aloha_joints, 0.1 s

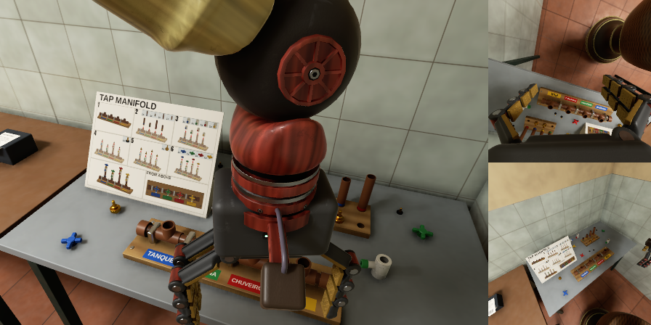R joints 79 3 22 100 0 54 -79, 128 -498 312, 0 0 -100, 0 100 0, 132. Torso joints 261. Base. Camera -58 -466 638, 82 -4 -57, -4 -100 2
[1.378, 0.054, 0.389, 1.753, 0.000, 0.943, -1.378, 1.00, 0.261, 0.000, 0.000, 0.000]

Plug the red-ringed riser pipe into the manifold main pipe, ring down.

[1.377, 0.054, 0.389, 1.753, -0.001, 0.945, -1.377, 0.70, 0.261, 0.000, 0.000, 0.000]
